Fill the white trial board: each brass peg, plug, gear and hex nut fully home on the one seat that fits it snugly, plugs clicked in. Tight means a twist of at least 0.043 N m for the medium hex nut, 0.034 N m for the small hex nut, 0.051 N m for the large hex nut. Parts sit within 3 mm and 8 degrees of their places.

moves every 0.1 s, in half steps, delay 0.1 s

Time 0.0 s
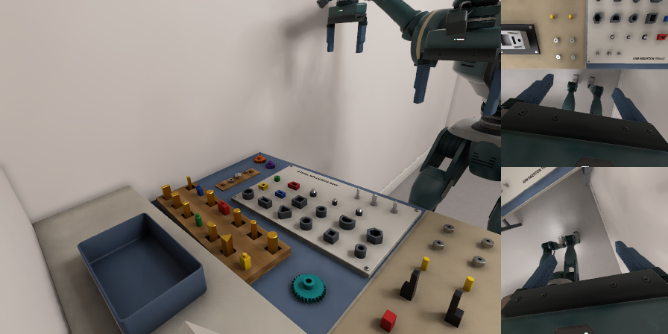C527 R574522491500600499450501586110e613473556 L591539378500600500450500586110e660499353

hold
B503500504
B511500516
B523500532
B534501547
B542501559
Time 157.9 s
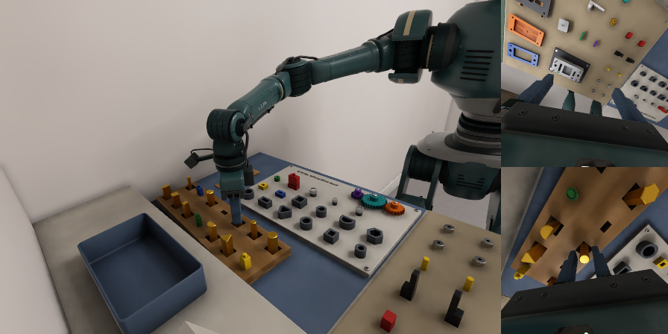C527 R485596381500600500496500600019e527531442 L605539312500600500417500555110e678499320

hold
hold
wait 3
R500480500
R503456500
R517426496
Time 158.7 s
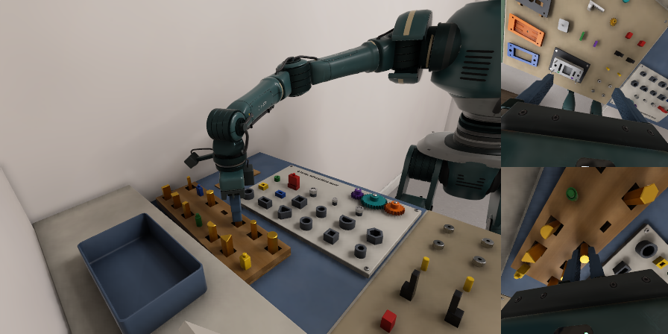C527 R485593381500600500496500600016e526529443 L605539312500600500417500555110e678499320

R538414495
R570434491
R598468488500500500500
R614490485
R616500485
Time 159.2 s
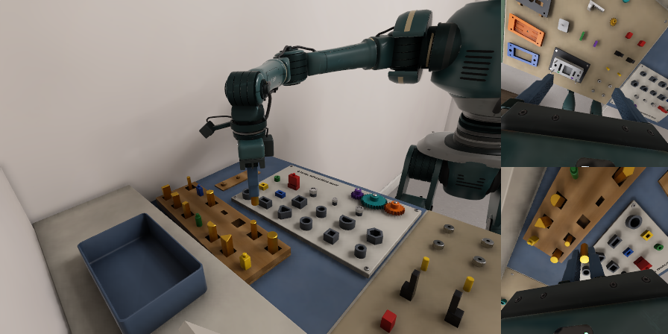C527 R502578379499600500496500600016e525525450 L605539312500600500417500555110e678499320

R605518486
R588536487498500499500
R552544494
R523544498
R506528499
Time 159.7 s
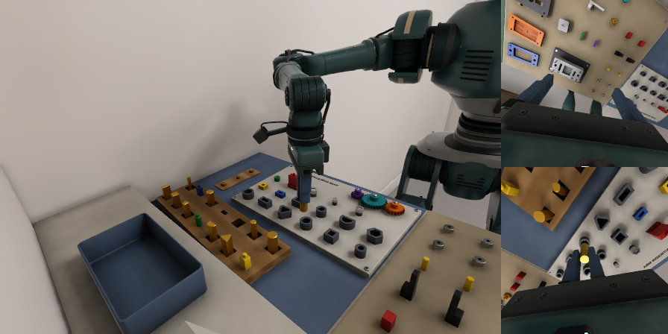C527 R523585376500600499496501600016e525529451 L605539312500600500417500556110e678499320

R501512498
hold
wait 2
R500502500
R500506500
R501508498
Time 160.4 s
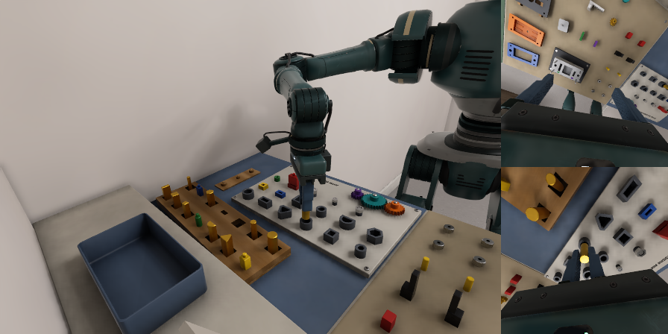C527 R523588376500600499496501600016e526529451 L605539312500600500417500556110e678499320

R501510498
R501510498e500496497
R500510500
R500510500
R500510500
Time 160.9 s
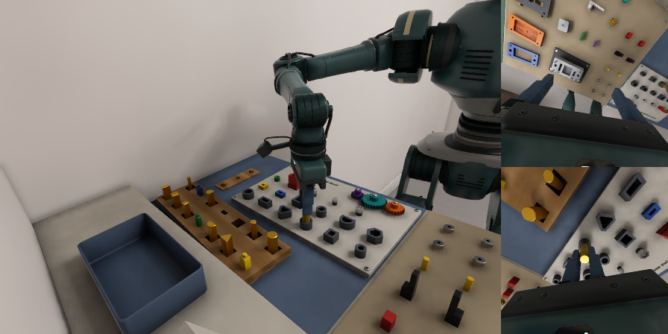C527 R523591376500600499496501600016e526530451 L605539312500600500417500556110e678499320

R500510500
R500510500
R500510500
R500510500
R500508500
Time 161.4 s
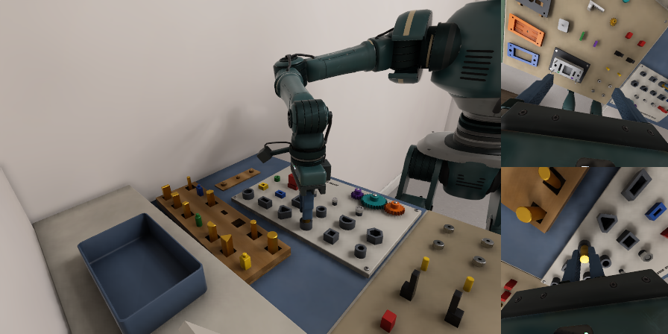C527 R523594376500600499496501600016e526531450 L605539312500600500417500555110e678499320

R500506500
R500506500501500498510
R500506500501500498509
R498504499
hold
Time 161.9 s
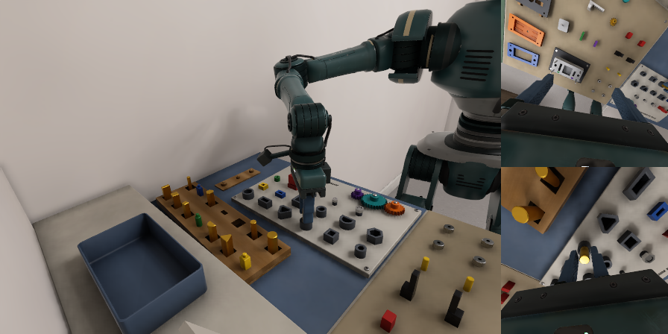C527 R523595376501600500496500600025e526531450 L605539312500600500417500555110e678499320

hold
hold
R500476500
R497452497500500500510
R480446483
R461456465
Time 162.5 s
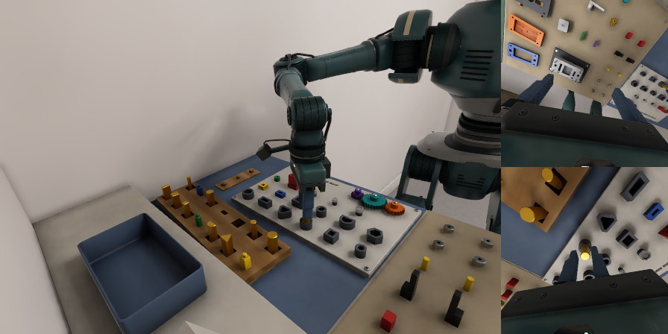C527 R522589375500600500496500600032e526528449 L605539312500600500417500555110e678499320

R435476441
R419492428
R429500436
R447504454
R471514476
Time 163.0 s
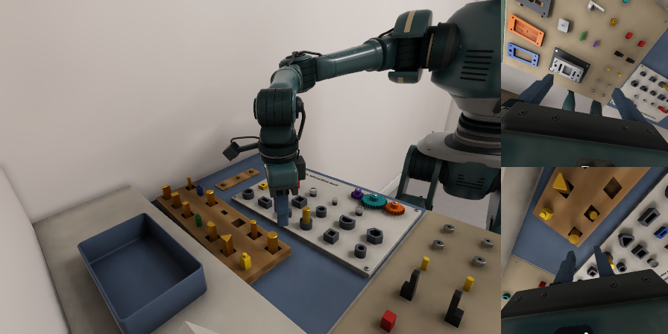C527 R506584360501600500496500600035e530527430 L605539312500600500417500555110e678499320

R489524491
R498522499
hold
hold
hold
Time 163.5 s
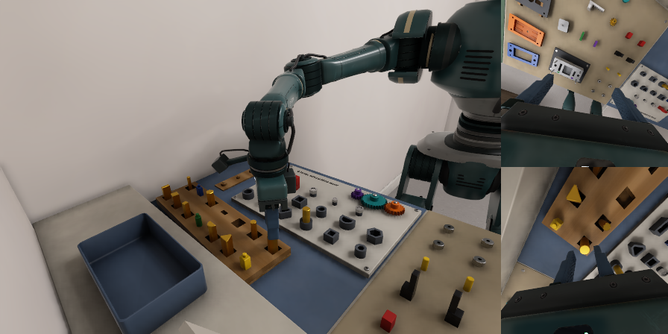C527 R503588358501600500496500600035e531529428 L605539312500600500417500556110e678499320

hold
R499520502
R499538502
R500542500
R498530499
R500516500
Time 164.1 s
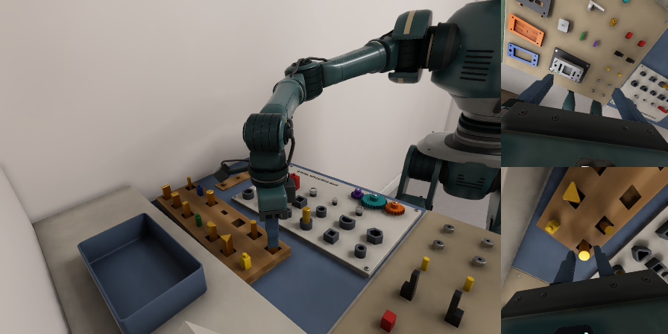C527 R503595358500600500496500600035e531532427 L605539312500600500417500556110e678499320

hold
hold
R500498500500500500476
hold
hold
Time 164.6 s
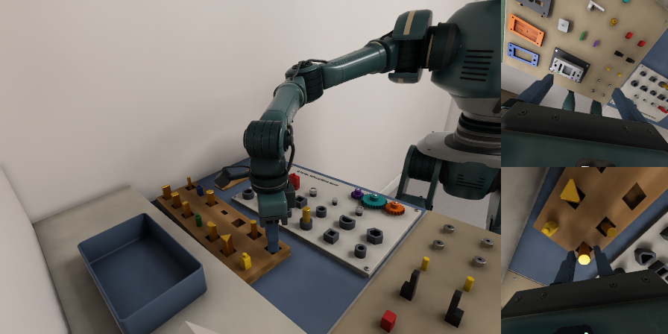C527 R503596359500600500496500600025e531532427 L605539312500600500417500555110e678499320

hold
hold
hold
R500478500
R499454504
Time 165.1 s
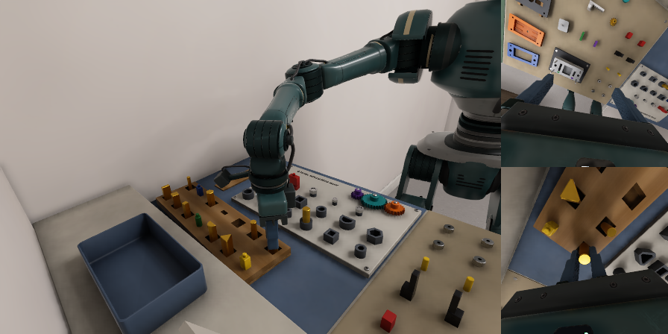C527 R503595359500600500496500600020e531532428 L605539312500600500417500555110e678499320

R495424519
R490414541
R482436576
R476470605
R473494618
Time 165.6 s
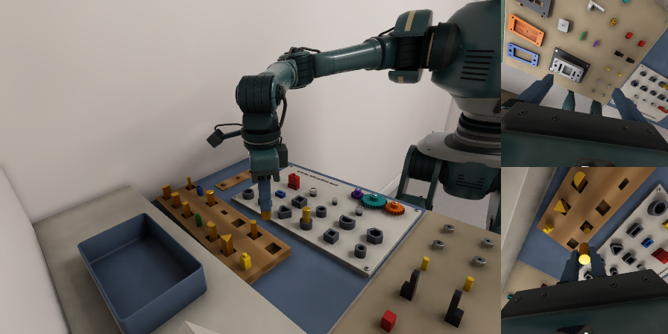C527 R500579373500600499496501600020e526525443 L605539312500600500417500555110e678499320

R472498619
R473500620
R473502620
R476516607
R479530592
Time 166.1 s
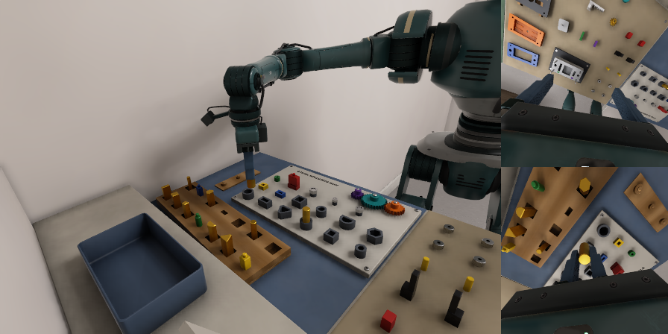C527 R492580404500600499496501600020e526524471 L605539312500600500417500556110e678499320

R488542555
R494544523
R497528503
R500512500
hold
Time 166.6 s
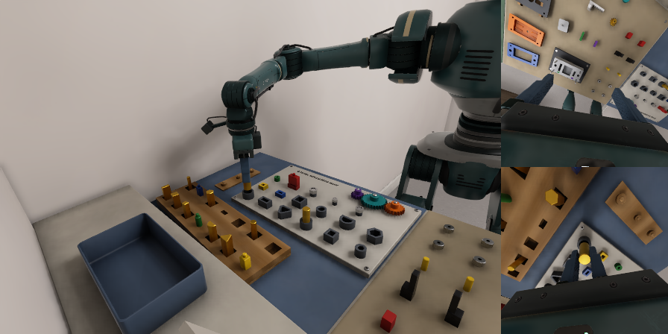C527 R490588411500600500496500600020e528525476 L605539312500600500417500555110e678499320

hold
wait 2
R500502500
R500508500
R502512501
R502512501
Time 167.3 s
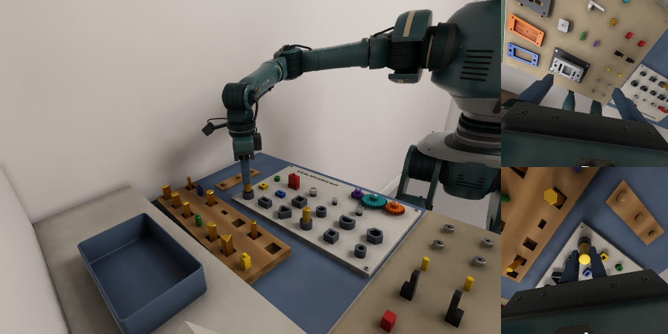C527 R490590411500600500496500600020e528526476 L605539312500600500417500555110e678499320

R500510500
R500512500
R500514500
R502510501
R502510501
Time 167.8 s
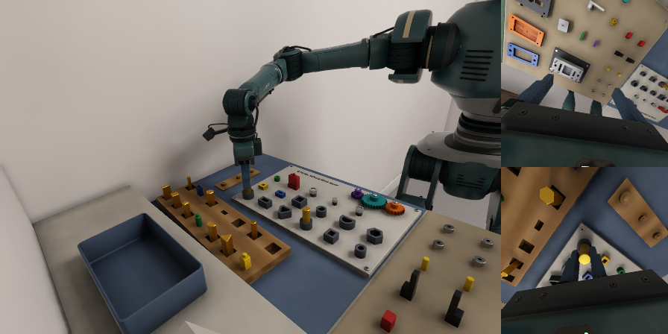C527 R490593411500600499496501600020e528527476 L605539312500600500417500556110e678499320

R502510501
R500508500
R500506500502500501510
R502504501502500501509
R502504501500500500500
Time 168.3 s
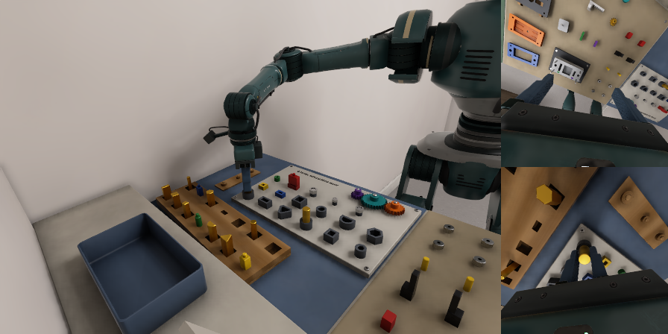C527 R491595411499600500496500600030e528527475 L605539312500600500417500556110e678499320

hold
hold
hold
R500476500
R498452499500500500503
R494434498500504500500
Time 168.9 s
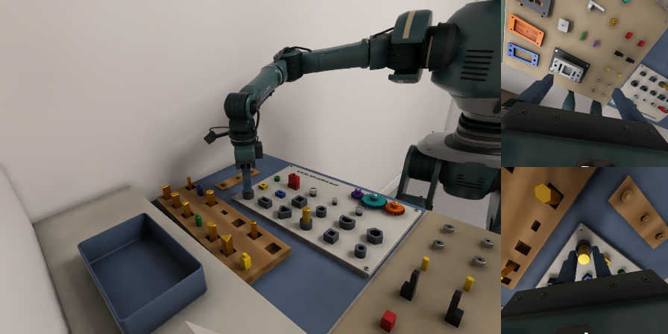C527 R490591411499600500496500600029e528526476 L605539312500600500417500555110e678499320

R484436494500510500500
R453458485500524500500e489488463
R424486473500538500500
R409500469500546500500
R409502469500544500500
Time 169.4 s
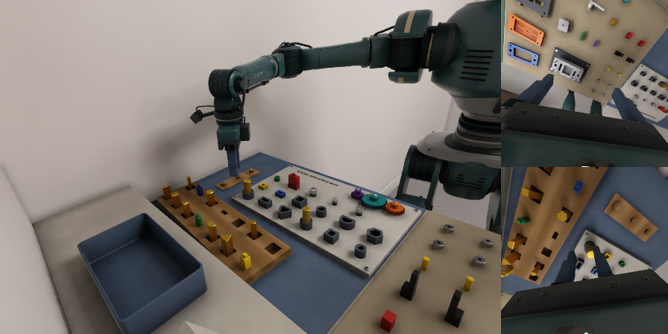C527 R479581408500600500516500599032e525524464 L605539312500600500417500555110e678499320

R433504478500532503500
R463514488500520503500
R483528496
R494538498
R498530499
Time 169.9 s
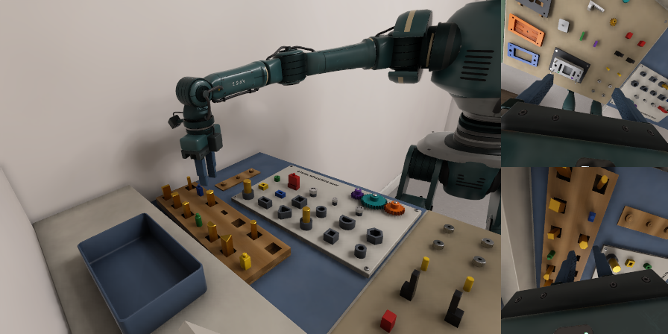C527 R467585404500600500537500593032e525527451 L605539312500600500417500556110e678499320

R500514500
hold
hold
hold
R500520500
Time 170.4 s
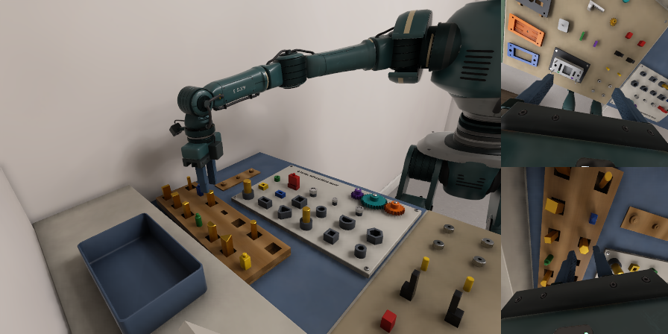C527 R467588404499600500537501593032e525527451 L605539312500600500417500555110e678499320

R497540500
R497544500
R499530502
R500516500
hold
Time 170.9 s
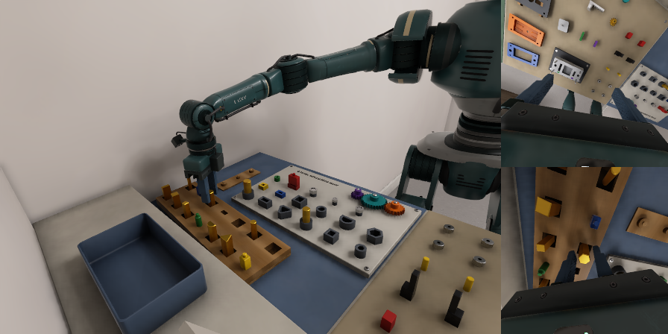C527 R466596404499600500537500593032e526531449 L605539312500600500417500556110e678499320

hold
R500498500500500500477
hold
hold
hold
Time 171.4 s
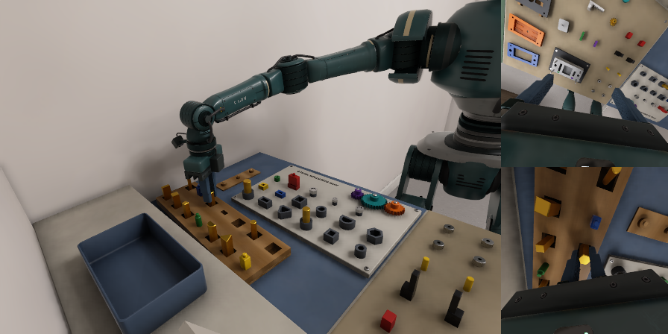C527 R466596404499600500537501593018e526531449 L605539312500600500417500556110e678499320

hold
hold
R500476500
R504450498
R522424489500504500500
R543414479500508500500
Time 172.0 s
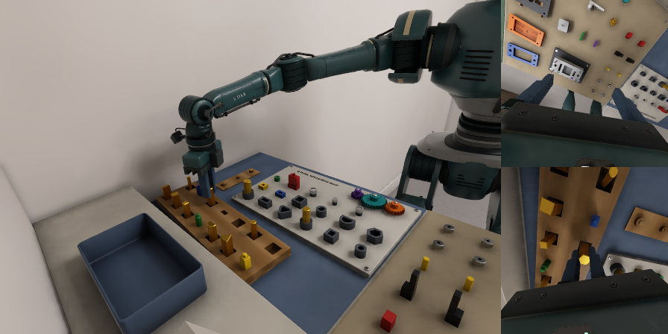C527 R467589403499600500537501593017e525527452 L605539312500600500417500555110e678499320

R575440466500512500500
R601474454500514500500
R614496447500516500500
R617500443498518499500
R617500446498518499500
